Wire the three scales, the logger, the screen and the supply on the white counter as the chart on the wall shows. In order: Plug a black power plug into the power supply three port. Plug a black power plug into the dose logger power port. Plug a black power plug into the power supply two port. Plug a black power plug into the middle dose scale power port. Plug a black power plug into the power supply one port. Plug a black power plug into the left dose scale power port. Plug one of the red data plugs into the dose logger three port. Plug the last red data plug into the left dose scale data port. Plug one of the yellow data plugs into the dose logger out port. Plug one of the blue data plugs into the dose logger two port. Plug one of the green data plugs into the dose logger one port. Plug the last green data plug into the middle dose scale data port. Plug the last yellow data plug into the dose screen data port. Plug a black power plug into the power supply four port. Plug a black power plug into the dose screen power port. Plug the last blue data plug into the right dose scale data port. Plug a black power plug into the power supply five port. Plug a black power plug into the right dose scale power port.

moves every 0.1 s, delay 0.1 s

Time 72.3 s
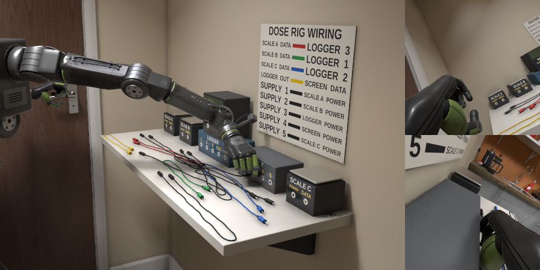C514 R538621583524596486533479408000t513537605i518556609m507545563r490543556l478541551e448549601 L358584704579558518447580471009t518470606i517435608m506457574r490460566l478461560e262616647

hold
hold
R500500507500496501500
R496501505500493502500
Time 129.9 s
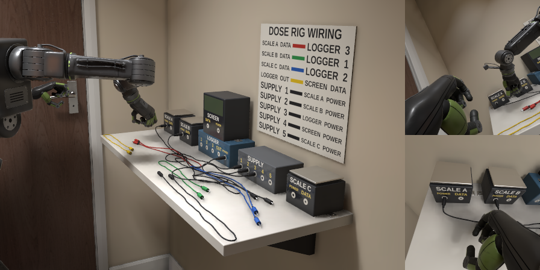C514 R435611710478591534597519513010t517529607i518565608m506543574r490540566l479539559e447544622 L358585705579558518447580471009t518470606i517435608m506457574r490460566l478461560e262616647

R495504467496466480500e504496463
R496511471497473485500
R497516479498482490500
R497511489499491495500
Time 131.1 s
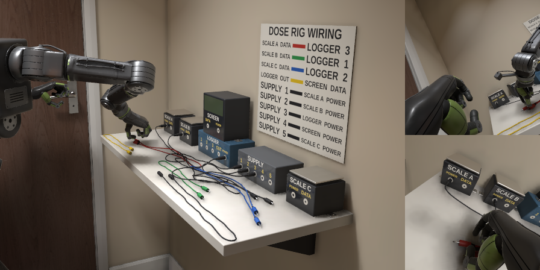C514 R432624699498597523595495530010t517529607i518565608m506543574r490540566l479539559e448548618 L358585705579559518447580471009t518470606i517435608m506457574r490460566l478461560e262616647

R498510500
R499504499
hold
hold
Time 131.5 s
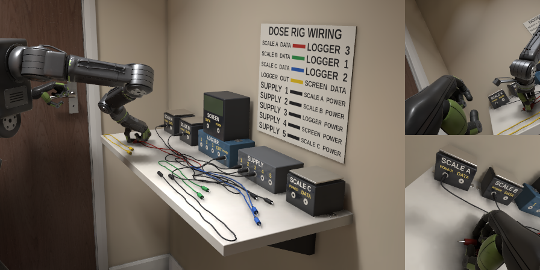C514 R432627700500597524597495522009t518530606i518565608m506543574r490540566l479539559e446551624 L358585705579558518447580471009t518470606i517435608m506457574r490460566l478461560e262616647

hold
R499500498t499504501i501495500
R499498498
Rt499504500i500495500
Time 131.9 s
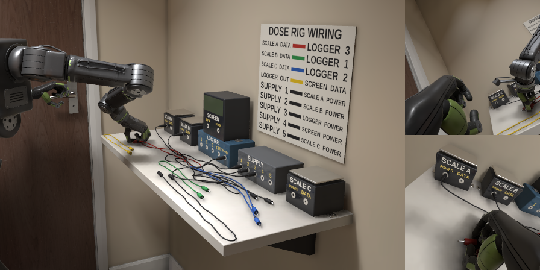C514 R431627700500597524597495522006t518531606i518562608m506543574r490540566l479539559e446551624 L358585705579559518447580471009t518470606i517435608m506457574r490460566l478461560e262616647

R499498499i500495500
R499498499t500502500i500495500
Rt500497500i500499500
Rt501508495i502492494m500500498r500500499l500500499
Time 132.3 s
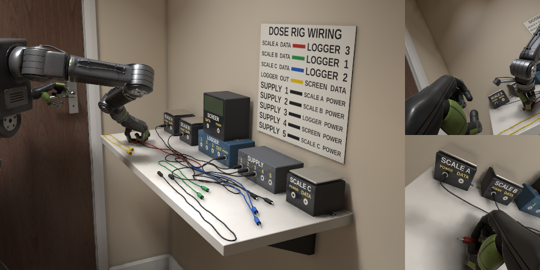C514 R432627700500597523597495522002t517534607i518558609m506543574r490540566l479539559e446551624 L358585705579559518447580471009t518470606i517435608m506457574r490460566l478461560e262616647

Rt502518489i504484488m500500497r500500497l500500497
Rt503524484i505479484m500500497l501500497
Rt502520487i504481486m500500497r500500497
Rt502517490i504482489m500500497r500500497l501501497
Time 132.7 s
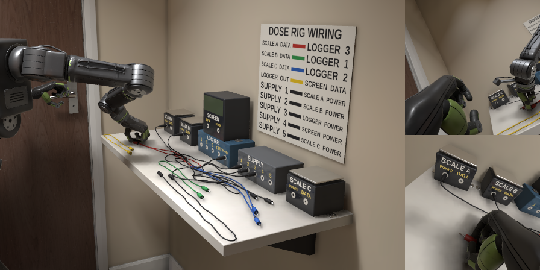C514 R432627700500597523597495523000t518536605i519557607m507543571r490540563l479539557e446551624 L358585705579559518447580471009t518470606i517435608m506457574r490460566l478461560e262616647

Rt501513494i503486493m500500497
R499489499500501500500t500509496i502489495m500500497r500500497
R500473498500502500500t500509495i502489494m500500497r500500497l500500498e503488495
R507463489499507499500i502489493m500500497l500500498e505482489
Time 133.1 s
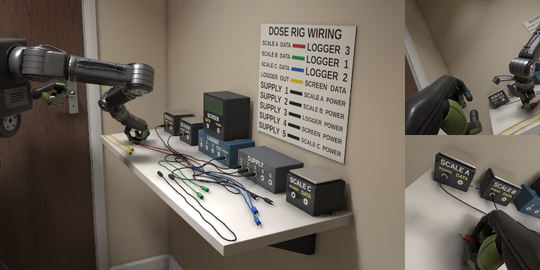C514 R432624699500597523597495522000t518536606i519557608m507543568r491540560l479540554e446551624 L358585705579559518447580471009t518470606i517435608m506457574r490460566l478461560e262616647

R518462473498514498500
R527469460498521498500t501511493i503488492m500500497r499501498l500501498
R533481451498526497500t501514492i503486491m500501498
R535490448498529496500t502516490i504483488m500501498
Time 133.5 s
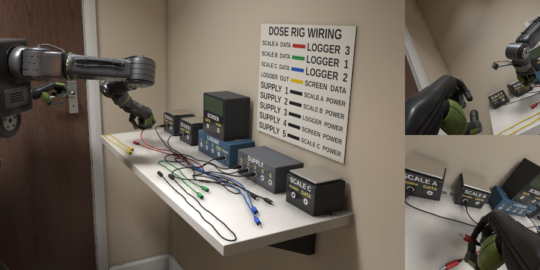C514 R442610687508598521600493498000t518536606i518556608m507543564r490540557l479540552e449544615 L358585705579558518447580471009t518470606i517435608m506457574r490460566l478461560e262616647

R534495447498531496500t502518488i504481486m500501499r500502499l500501499
R533497446497532496500t502521486i505480484m500501499
R534499446497533496500t502523484i505478482
R535501447497532496500r500501500
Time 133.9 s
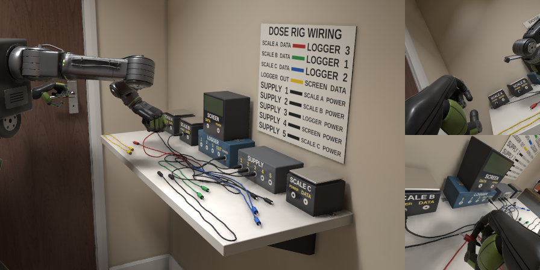C514 R458608663521597511588487454000t519536605i519556608m507545563r490542556l478542551e449542603 L358585705579559518447580471009t518470606i517435608m506457574r490460566l478461560e262616647

R537504448497530497500t502521486i505479484
R539507452498527497500t501517490i504482488m500500499r499501499l500501499
R542510456498524497500t501513493i503486491m500501498r499501498
R539513468498519497500t500510494i502488492
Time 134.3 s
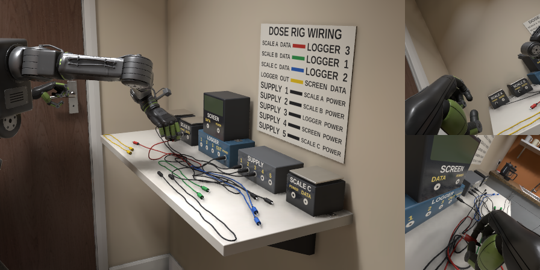C514 R476611642527596497559482422000t519536606i519556608m507545562r490543556l478542550e448541594 L358585705579559518447580471009t518470606i517435608m506457574r490460566l478461560e262616647

R532515485499511498500m499500500r500501500
R521513497499505499500t501513492i503485490m500499501l500499501
R509505501t502517490i500484489r500500501
Rt503516490
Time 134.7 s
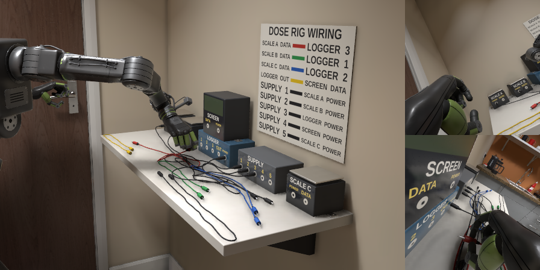C514 R488617635527596491546479414000t517536606i521556608m506545562r490544555l478542550e449542595 L358585705579559518447580471009t518470606i517435608m506457574r490460566l478461560e262616647

R498498500t502511494i502488492r500500499
Rt501510495i502489493r500500499
hold
hold
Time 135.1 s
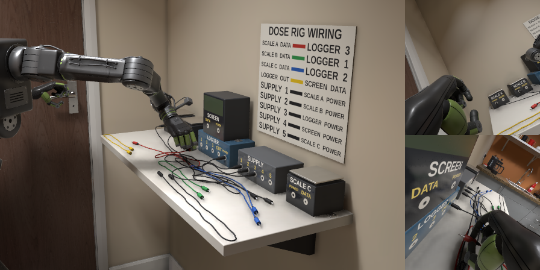C514 R488617636528596491546479414000t518535606i523556608m507545562r490543555l477542550e449543596 L358585705579559518447580471009t518470606i517435608m506457574r490460566l478461560e262616647

hold
hold
hold
Rt505511494m500500501r500500501
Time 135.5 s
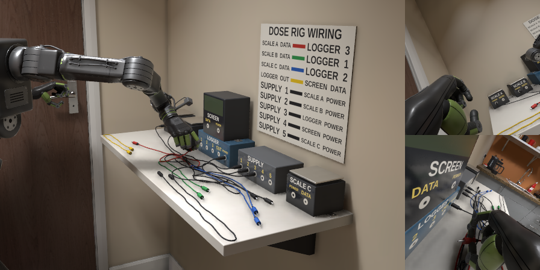C514 R488617636528596491546479414000t516535606i526554607m507545562r490543555l477542550e449543596 L358585705579559518447580471009t518470606i517435608m506457574r490460566l478461560e262616647

hold
hold
hold
Ri495490493l501500500
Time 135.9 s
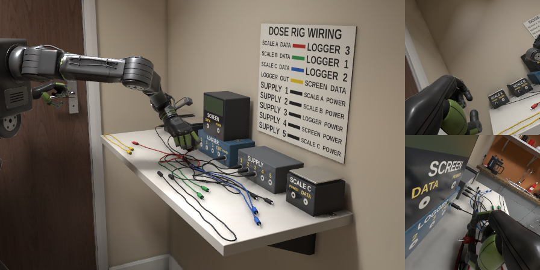C514 R488617636528596491546479414000t517535606i526554607m507545563r490543556l477542551e449543596 L358585705579559518447580471009t518470606i517435608m506457574r490460566l478461560e262616647

hold
hold
Rt503511494i501490494
hold
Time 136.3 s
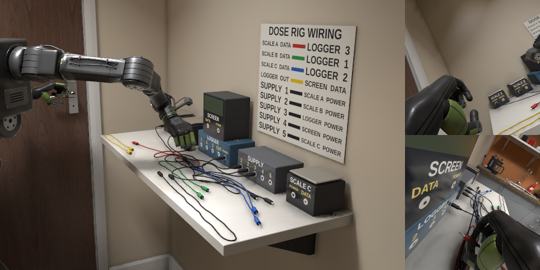C514 R488617636528596491546479414000t520535606i519555608m507545563r490543556l478542551e449543596 L358585705579559518447580471009t518470606i517435608m506457574r490460566l478461560e262616647

hold
hold
hold
hold
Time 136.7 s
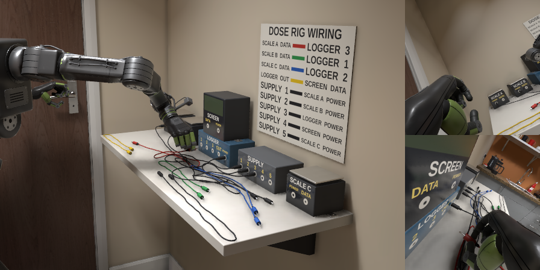C514 R488617636528596491546479414000t521535606i519556608m507545563r490543556l478542551e449543596 L358585705579559518447580471009t518470606i517435608m506457574r490460566l478461560e262616647

R507499503499497502500
R515500507498493504500
R518501509498493504500
R518502509499494503500e502500511
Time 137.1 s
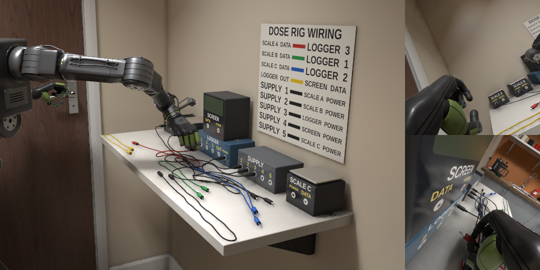C514 R493618638524597491552479417000t521535606i519556608m507545563r490543556l478542551e449543597 L358585705579559518447580471009t518470606i517435608m506457574r490460566l478461560e262616647

R513505507499496502500
R508506504t500512493i502490493
R503504501t500511494i502491494
R500500500
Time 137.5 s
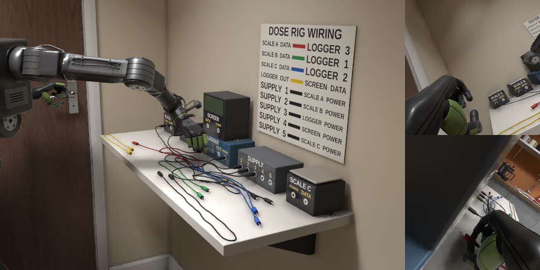C514 R498620641522597491557479420000t520535606i519556608m507545563r490543556l478542551e449544601 L358585705579559518447580471009t518470606i517435608m506457574r490460566l478461560e262616647

hold
Ri501490494
hold
hold
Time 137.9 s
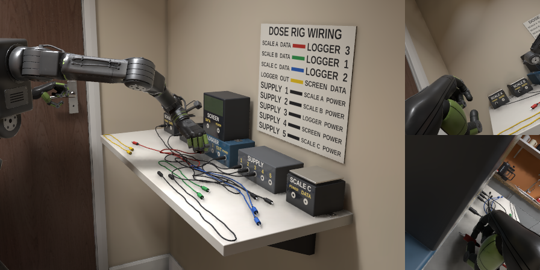C514 R498620641522597491557479420000t520535606i519556608m507545563r490543556l478542551e449544602 L358585705579559518447580471009t518470606i517435608m506457574r490460566l478461560e262616647

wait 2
R501498500
R504499501501501499500
R505499503
R504499503
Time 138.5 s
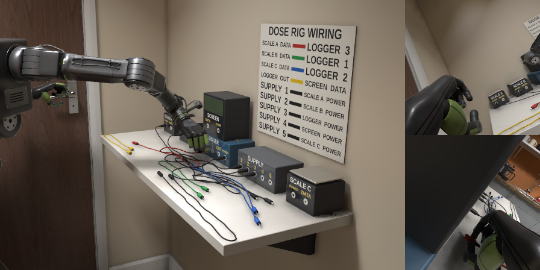C514 R499621641523597491556480420000t520535606i519556608m507545563r490543556l478542551e449544602 L358585705579559518447580471009t518470606i517435608m506457574r490460566l478461560e262616647

R504498503
R505498503
R506498503500503499500
R505499505500506499500
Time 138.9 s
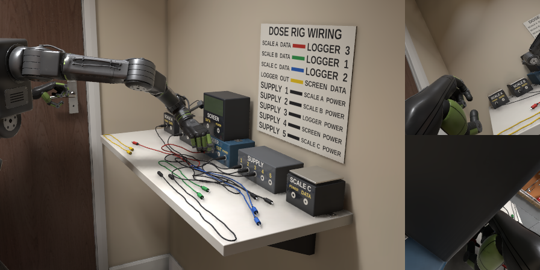C514 R502621642523597491555480419000t520535606i519556608m507545563r490543556l478542551e449545604 L358585705579559518447580471009t518470606i517435608m506457574r490460566l478461560e262616647

R507499506501508498500t502513493i503488492
R508499506501508498500t502516491i504485490
R509499507501507498500t503518490i504483488
R510499508501507498500t504520488i505481486
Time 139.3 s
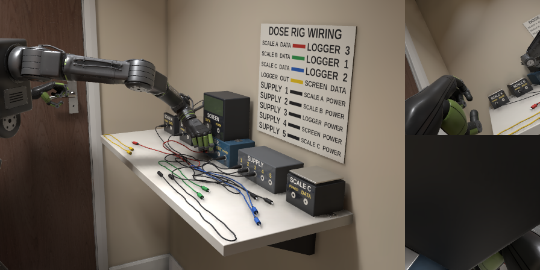C514 R504621644523597489546479414000t518536605i519556608m507545563r490543556l478542551e449546610 L358585704579558518447580471009t518470606i517435608m506457574r490460566l478461560e262616647

R507499507t505522486i505479483
Rt505523484i506478482
R503498503500495500500
R501498501500491501500
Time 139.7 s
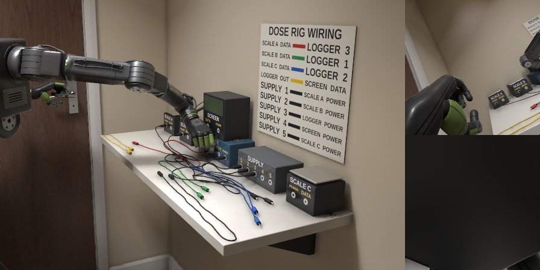C514 R505621644524596488540479411000t515536605i518556608m507545563r490543556l478542551e448548614 L358585704579558518447580471009t518470606i517435608m506457574r490460566l478461560e262616647

R500498501500493501500
hold
hold
R498498501t503518489i504482487
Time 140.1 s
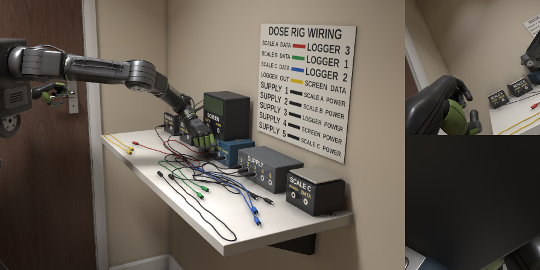C514 R505621644524597490548479415000t516537605i518556608m507545563r490543556l478542551e449546610 L358585704579559518447580471009t518470606i517435608m506457574r490460566l478461560e262616647

R496498499t501506497i501493497
Rt500499500i500501500
Rt499497500i499503500
Rt499495501i499505500
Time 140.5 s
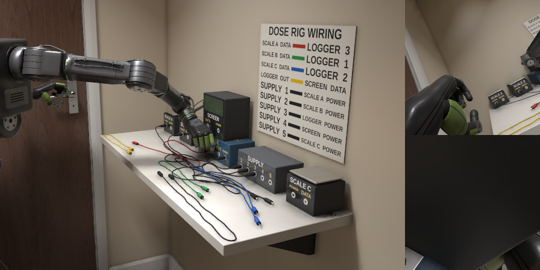C514 R504621644524597490548479415000t517536606i518557609m507545563r490543556l478542551e449546609 L358585705579559518447580471009t518470606i517435608m506457574r490460566l478461560e262616647

R496497499t500492501i499508499m500499505r500498503l500498504
R489489494t501495501i499507499m500499506r500499503l500499503
R479480489500499500500t501498500i500503499m500500506r500498506l501498506
R464477486500494501500m500500506r500499503l501499504
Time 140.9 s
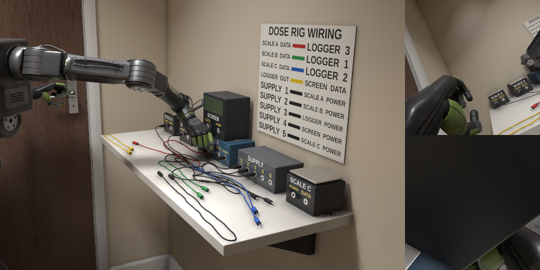C514 R502619644524597490548479415011t517529607i517565608m507544567r490542558l478540553e449545607 L358585705579559518447580471009t518470606i517435608m506457574r490460566l478461560e262616647

R452479487501487502500m500500505l500500503
R447483500502477503500m500499504r500500502l500500502
R447487516502468503500r500500503
R452492528502463503500r500500502l501499502
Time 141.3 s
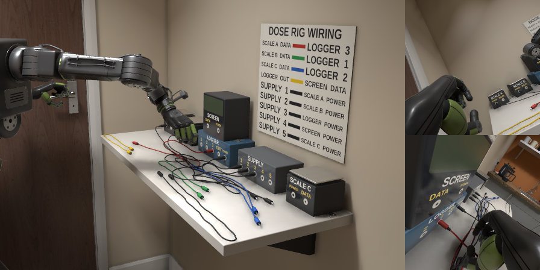C514 R484610640523597496565482426010t517529606i518565607m507544573r490541562l478540557e448540590 L358585704579558518447580471009t518470606i517435608m506457574r490460566l478461560e262616647

R458495533502462504500r500500502l501500501
R464497536502461505500r500500502l501500501
R467497537502460504500
R469498538503460504500r500499501
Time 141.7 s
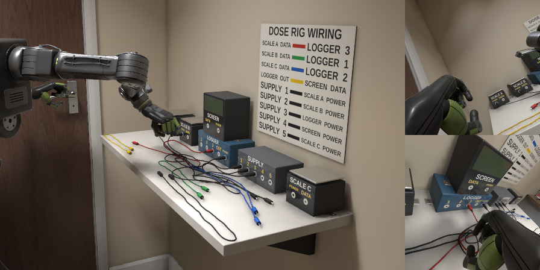C514 R465608654516598510595487473010t517529606i518565607m507543574r490541565l479539559e447539585 L358585705579559518447580471009t518470606i517435608m506457574r490460566l478461560e262616647

R469499540503460504500
R467501542503460504500
R464503544503461504500m500500501
R463506544503464504500
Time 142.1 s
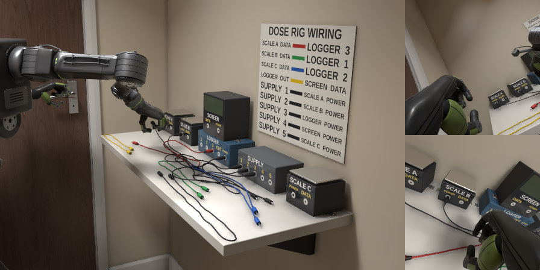C514 R451608671501598519595493531010t517529606i518565607m507543574r490540566l479539559e446538584 L358585705579559518447580471009t518470606i517435608m506457574r490460566l478461560e262616647

R464510540503469503500
R472516529502479502500
R483520516501489502500
R493513507501495501500e502502510
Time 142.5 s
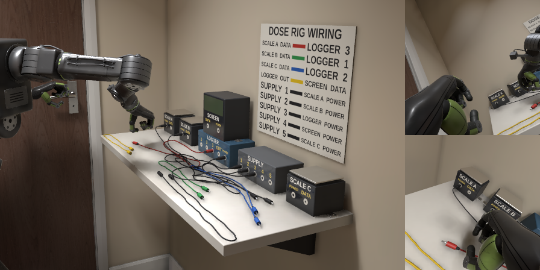C514 R435613687489597519572495569010t517529606i518565607m507543574r490540566l479539559e448541592 L358585705579559518447580471009t518470606i517435608m506457574r490460566l478461560e262616647

R498504501e502498504
hold
hold
hold
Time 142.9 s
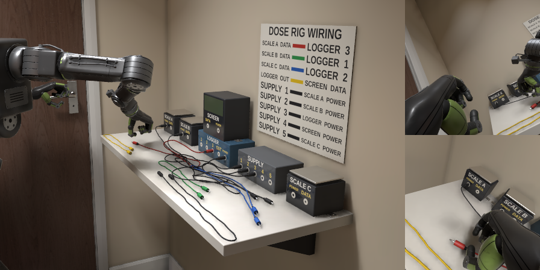C514 R434617689487597519569495572010t517529606i518565607m507543574r490540566l479539559e449542595 L358585705579559518447580471009t518470606i517435608m506457574r490460566l478461560e262616647

R496508503
R494517506
R494521505
R496519503
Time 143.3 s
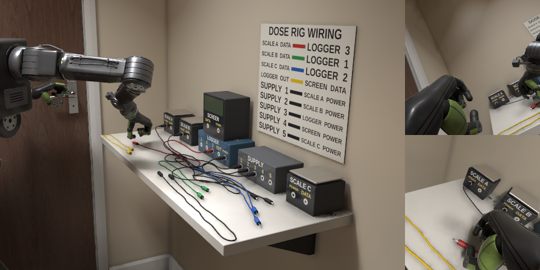C514 R432621690487597519569495572010t517529606i518565607m507543574r490540566l479539559e449543598 L358585705579559518447580471009t518470606i517435608m506457574r490460566l478461560e262616647

R498514501
R498509499
R499504499500500499500
hold
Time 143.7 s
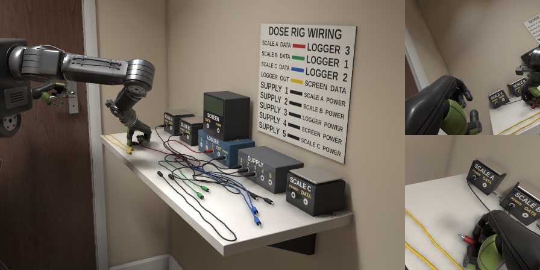C514 R431627691487597519569495572010t517530606i518565607m507543574r490540566l479539559e449546602 L358585705579559518447580471009t518470606i517435608m506457574r490460566l478461560e262616647

hold
hold
R499499500t500504501i500495500
R499497500
hold
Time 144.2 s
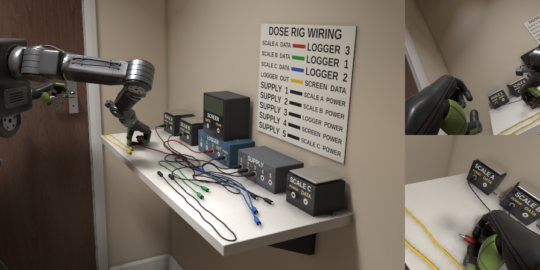C514 R431627691487597519569495572007t517531606i518563608m507543574r490540566l479539559e449546602 L358585705579559518447580471009t518470606i517435608m506457574r490460566l478461560e262616647

Rt500502500i500495500
R499498499
Rt500498500i500495500
R499498499t501502498i501496498m500500499
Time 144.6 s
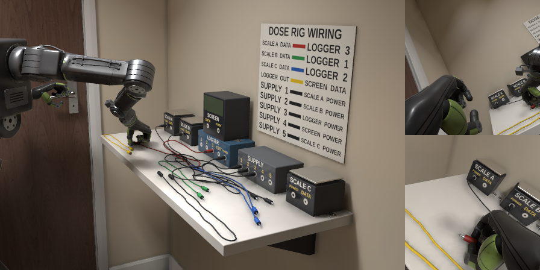C514 R432627691487597519569495572002t517534606i518558608m507543574r490540566l479539559e449546602 L358585705579559518447580471009t518470606i517435608m506457574r490460566l478461560e262616647

Rt502513493i503488492m500500497r500501498l500500498
Rt503523486i504482486r500500497
Rt503523485i505480485m500500497l501500497
Rt503524485i505478484m500500497r500500497
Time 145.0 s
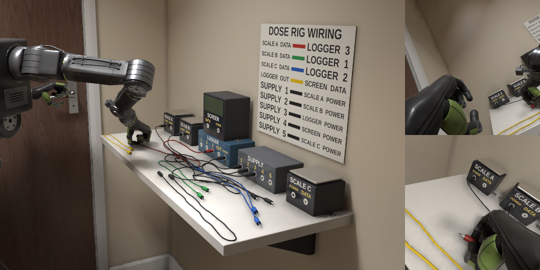C514 R432627691487597519569495572000t518536605i519556607m507543572r490540564l479539558e449545602 L358585705579559518447580471009t518470606i517435608m506457574r490460566l478461560e262616647

Rm500500497r500500497l501501497
Rm500500497
R499488500500502501500i505477482m500500497r500500497l500500498
R499475501500506503500m500500497l500500498
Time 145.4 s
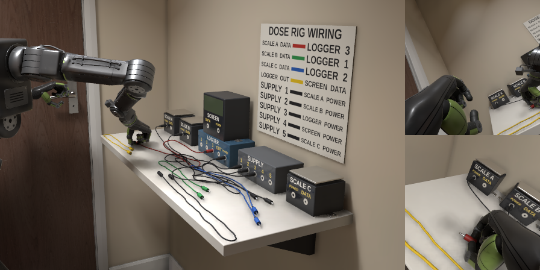C514 R432627691487597519569495572000t518537606i519556608m507543568r490540561l479540555e449545602 L358585705579559518447580471009t518470606i517435608m506457574r490460566l478461560e262616647

R500470505501515509500
R503473511502527515500m500500497r500501498l500501498
R503481516503533518500
R503489518503535519500
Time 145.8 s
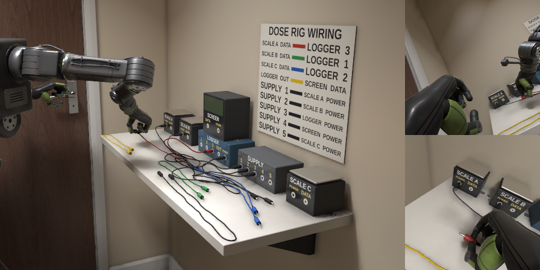C514 R432615695478594526587507549000t518537606i519556608m507543565r490541558l479540552e449543602 L358585705579558518447580471009t518470606i517435608m506457574r490460566l478461560e262616647

R504494519502535519500m500501499r499501498l500501499e500501525
R504496518502535519500e499501526
R503497518503535519500e499501522
R502499517503535519500m500501499r500502499
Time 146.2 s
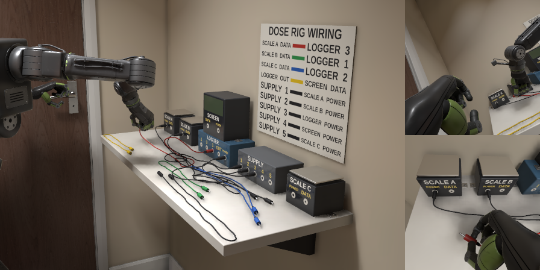C514 R434613704470585544594534500000t518537606i519556608m507544563r490542556l478541551e449544612 L358585705579559518447580471009t518470606i517435608m506457574r490460566l478461560e262616647

R503499518503535519500
R504501519502535519500
R505502521502535520500
R506503522503534519500
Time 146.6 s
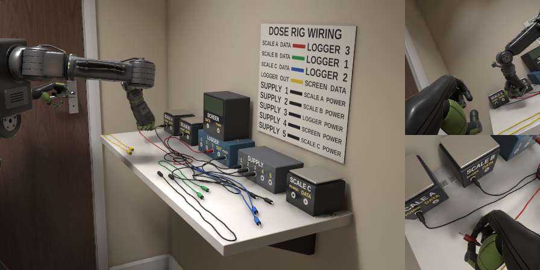C514 R436613713474574562568559457000t518537606i519556608m507545563r490543556l478542551e448546621 L358585705579559518447580471009t518470606i517435608m506457574r490460566l478461560e262616647

R510506521503528515500
R513510518502520511500e495504516
R510508511501511506500e496502512
R504502504
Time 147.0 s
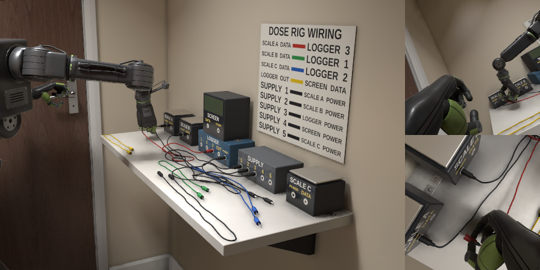C514 R441617722484568572533572439000t518537606i519556608m507545563r490543556l478542551e445549629 L358585705579559518447580471009t518470606i517435608m506457574r490460566l478461560e262617647

hold
hold
hold
hold
hold
